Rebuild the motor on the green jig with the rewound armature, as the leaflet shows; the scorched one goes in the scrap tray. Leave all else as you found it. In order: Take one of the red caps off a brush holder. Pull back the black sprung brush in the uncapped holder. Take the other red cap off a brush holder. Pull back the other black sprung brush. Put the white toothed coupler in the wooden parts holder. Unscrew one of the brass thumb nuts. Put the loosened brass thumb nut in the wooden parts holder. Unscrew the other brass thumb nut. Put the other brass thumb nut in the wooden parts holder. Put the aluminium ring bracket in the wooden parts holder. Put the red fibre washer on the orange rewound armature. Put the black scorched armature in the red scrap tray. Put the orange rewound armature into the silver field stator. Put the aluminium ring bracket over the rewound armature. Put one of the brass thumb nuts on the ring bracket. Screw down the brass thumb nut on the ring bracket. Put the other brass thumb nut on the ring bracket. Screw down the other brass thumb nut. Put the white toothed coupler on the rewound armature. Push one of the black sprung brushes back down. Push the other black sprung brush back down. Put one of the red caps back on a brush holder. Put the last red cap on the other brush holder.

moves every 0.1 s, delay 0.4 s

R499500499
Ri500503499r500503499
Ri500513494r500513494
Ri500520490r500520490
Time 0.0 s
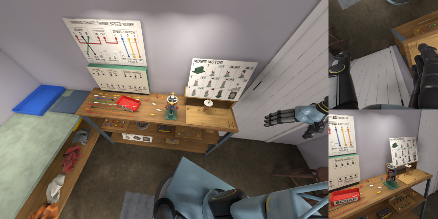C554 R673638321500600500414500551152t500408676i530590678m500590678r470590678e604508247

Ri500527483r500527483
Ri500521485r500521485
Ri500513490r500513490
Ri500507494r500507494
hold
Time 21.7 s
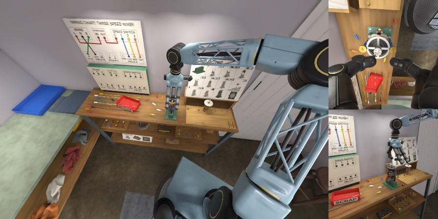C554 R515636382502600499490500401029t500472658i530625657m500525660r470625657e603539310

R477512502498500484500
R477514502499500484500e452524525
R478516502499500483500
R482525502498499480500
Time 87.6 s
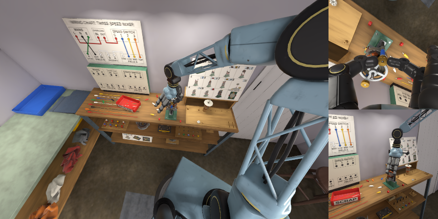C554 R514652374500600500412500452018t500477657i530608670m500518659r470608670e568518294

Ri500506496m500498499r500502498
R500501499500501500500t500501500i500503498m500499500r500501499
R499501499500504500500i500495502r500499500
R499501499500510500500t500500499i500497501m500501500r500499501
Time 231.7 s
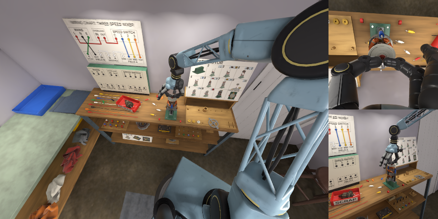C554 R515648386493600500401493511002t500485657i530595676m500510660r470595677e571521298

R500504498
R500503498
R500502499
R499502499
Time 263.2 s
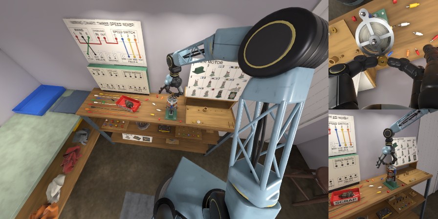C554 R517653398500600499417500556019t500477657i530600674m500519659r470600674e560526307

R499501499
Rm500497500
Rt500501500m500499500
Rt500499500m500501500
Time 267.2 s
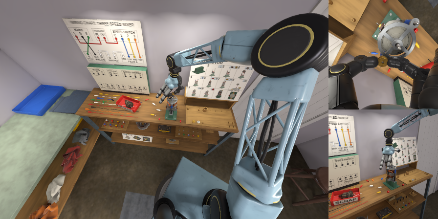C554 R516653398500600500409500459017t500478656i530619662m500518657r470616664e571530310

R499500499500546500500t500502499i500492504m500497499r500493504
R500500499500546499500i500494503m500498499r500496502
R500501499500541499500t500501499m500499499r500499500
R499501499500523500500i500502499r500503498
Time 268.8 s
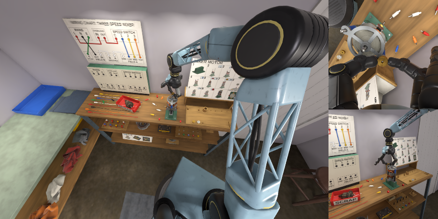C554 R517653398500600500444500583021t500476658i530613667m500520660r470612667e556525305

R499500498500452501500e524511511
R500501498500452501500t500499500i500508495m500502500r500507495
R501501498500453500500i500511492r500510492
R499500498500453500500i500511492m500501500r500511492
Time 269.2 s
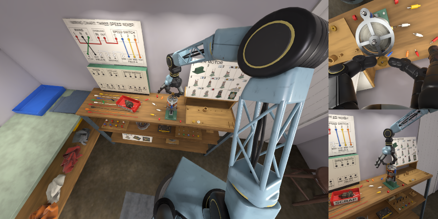C554 R516653398500600499411500545024t500474658i530609669m500521660r470610668e562527307

R499501498500453500500t500501500r500508494
R501501499500467501500r500505496
R500500499500486501500i500505496
Ri500505496
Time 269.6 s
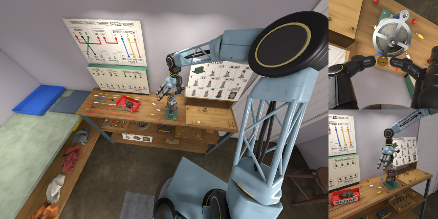C554 R516653398500600500406500467030t500471658i530617664m500525660r470616664e570530310

Rr500501499
Rt500501500
R500501499500502500500t500504500m500496500
R499501499500503500500t500505500
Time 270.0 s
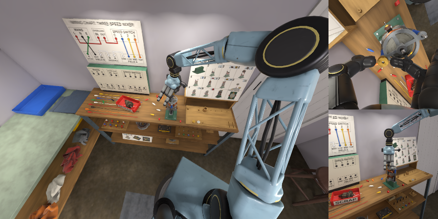C554 R517653398500600500432500427030t500472658i530621660m500525660r470624658e576532312

R499500499500506500500t500501500m500499500
R499500499501509500500t500507497i500499500m500489495r500499500
R499500499501521499500t500514492i500496503m500478487r500496503
R500500499500536499500t500520488i500493506m500472481r500493506
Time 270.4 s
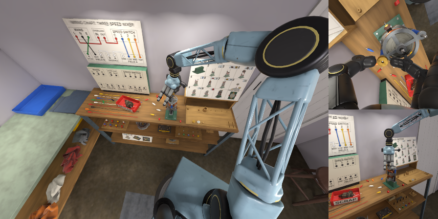C554 R517653398500600500431500428028t500473658i530623659m500525660r470623659e576532312

R500499499500546500500t500515492i500493505m500479488r500493505
R500499499500548500500t500513494i500494504m500482492r500494504
R500499499500548500500t500510496i500495503m500487495r500495503
R499499499500548499500t500508497i500493504m500490496r500493505
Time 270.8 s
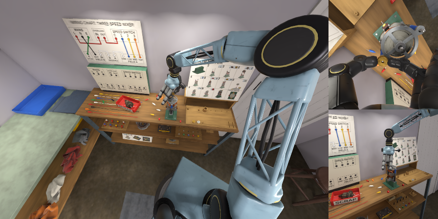C554 R516653398500600500420500441018t500477657i530618663m500518657r470618663e573531311

R499499499500547499500t500505498i500492505m500493498r500492505
R500500499500546500500t500504498i500492504m500496498r500495503
R500500499500546500500t500503498i500494503m500497499r500500499
R500500499500544499500t500502499m500498500r500500499
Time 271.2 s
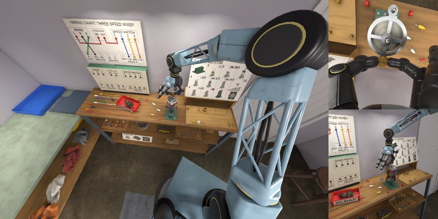C554 R517653398500600500400500506017t500478657i530610669m500518658r470610669e566528308

R499500499500529499500m500499500
Rt500501499i500504498
Ri500508496m500499500r500504497
Rt500501500i500510494m500500499r500508496
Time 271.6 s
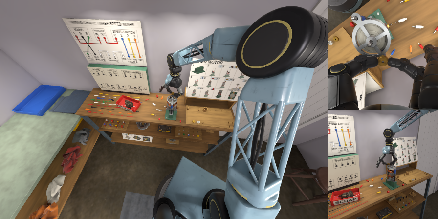C554 R517653399500600499428500569019t500477658i530600674m500519659r470603673e558526306

R499501499i500509494m500501500r500509494
Rm500499500r500506496
R500501499500498500500t500501499i500500501m500499500r500499500
R499501499500494500500t500500499i500495504r500495503
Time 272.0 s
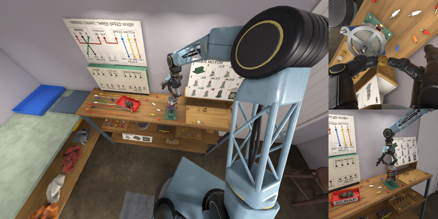C554 R517653399500600499448500585020t500476658i530603672m500520659r470604672e555525305

R499501499500479500500t500499500m500501500
R499500499500463500500t500499500
R500500499500454500500t500499500m500502500
R499501499500452500500t500498500i500499500m500503500
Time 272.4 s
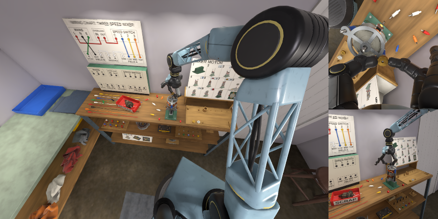C554 R517653399500600499447500585021t500476658i530612667m500520659r470612667e556525305

R499501499500452501500t500496500m500503500
R499500498500452501500t500497500
R500500498500453500500i500502499r500501500
R500501498501453500500i500510493m500501500r500509494
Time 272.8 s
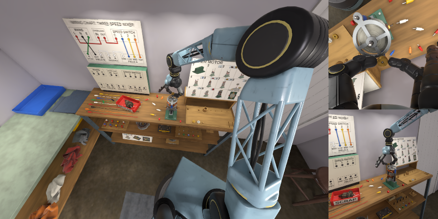C554 R517653398500600500414501551024t500474658i530607671m500521659r470607670e560526307

R500501499500452500500t500501500i500514490r500513491
R500500498500454500500i500513490m500501500r500513491
R500500499500469501500i500509493r500509493e519511510
R499500499500487501500i500506495r500505496
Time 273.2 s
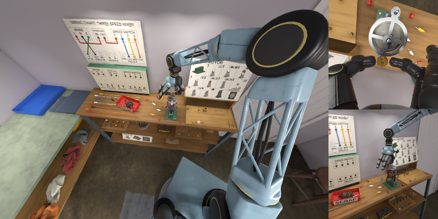C554 R516653398500600500400500491029t500472658i530606671m500524659r470607670e568529309

R500501499500498500500r500503497
R499501498
Rt500501500i500501499
R500500499500502500500t500505500m500496500
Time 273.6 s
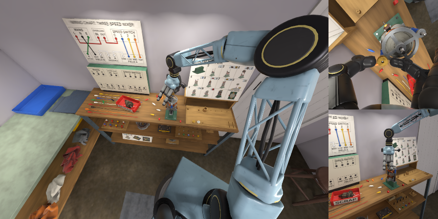C554 R517653398500600500431500428030t500472658i530621660m500525660r470621660e575532312

R499501499500504500500t500504499i500499500m500493498r500503497
R499501499500507500500t500500501i500500499m500500501r500504496
R499500498500510500500t500498500i500501499m500499501
R499500498500522500500t500505498i500499501m500491497r500504497
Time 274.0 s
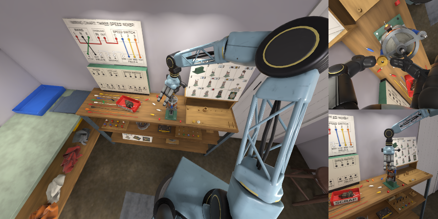C554 R517653398500600500432500427029t500473658i530624657m500525660r470621661e576532312

R500500499500537500500t500513493i500496504m500478488r500500499
R500500500500546500500t500518490i500493506m500474483r500496503
R500499500500548499500t500513493i500492506m500480488r500492506
R500499499500548499500t500512495i500492506m500483492r500492506
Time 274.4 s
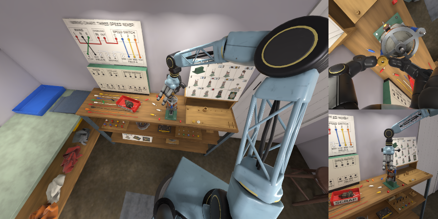C554 R516653398500600500425500434025t500474658i530624657m500522660r470619662e575532312

R500499499500548499500t500508497i500492506m500489495r500492505
R500499499500547500500t500505498i500492505m500493498r500492505
R500500499501546500500t500504498i500492505m500495498r500492505
R500500499501546499500t500503499i500492505m500496499r500492505
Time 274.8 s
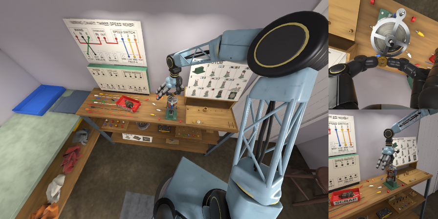C554 R517654398500600499402500481017t500477656i530619661m500517658r470618663e568529309

R500500499500543499500t500502499i500492505m500497499r500492505
R500500499500527500500i500495503m500498499r500497502
Rt500501499i500501499r500503498
R499500499500501500500i500507496m500499500r500508495
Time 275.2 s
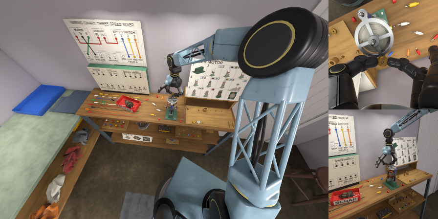C554 R517653398500600500418500557018t500477657i530608669m500518659r470607670e560526306

Rt500501500i500509494r500510494
Ri500509494m500499500r500509494
Ri500508495r500508495
hold
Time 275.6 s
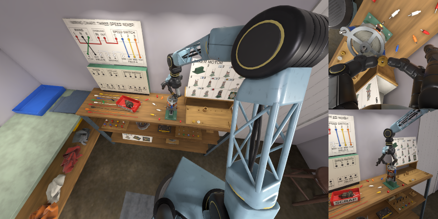C554 R517653398500600500448500585020t500476658i530602673m500519660r470601674e556525305

R500501499500497500500t500501500i500499501m500499500r500499500
R500501499500493500500t500499500i500494503m500501500r500495503
R499501499500479500500
R499501499500463500500t500499500m500501500
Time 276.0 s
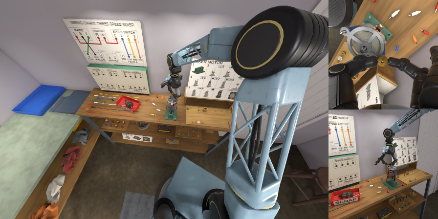C554 R517653399500600500448500585020t500476658i530613666m500519660r470613666e555525305

R500500499500454500500t500499500m500501500r500499501
R500500499500452500500t500497500m500503500
R499500498500452500500t500495500m500504500
R499501498500453500500t500497500i500503499m500504500r500502499
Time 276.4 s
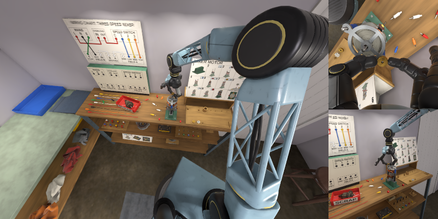C554 R516653398500600500436500577022t500475658i530609668m500520660r470611667e557526306

R500501498500453501500t500499500i500507496r500508494
R500501499500453501500t500501500i500509494r500510492
R500500499500452500500i500510492r500510492
R499500498500454500500i500508494
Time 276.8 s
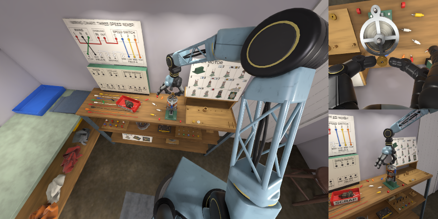C554 R516653398500600500403500526026t500473658i530609668m500522660r470610668e564527308

R500501498500469500500i500506496r500504497
R500501498500487500500i500503498r500502498
hold
R499500499
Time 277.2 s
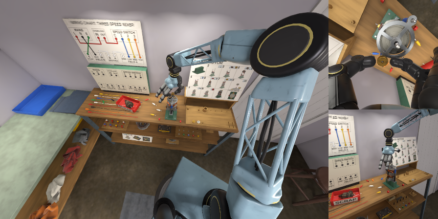C554 R516653398500600500414500449031t500471658i530618662m500525660r470620661e572530311

Rr500504497
Rr500504497
R499501499501502500500t500504500m500496500
R499501499501504500500t500503499m500495499
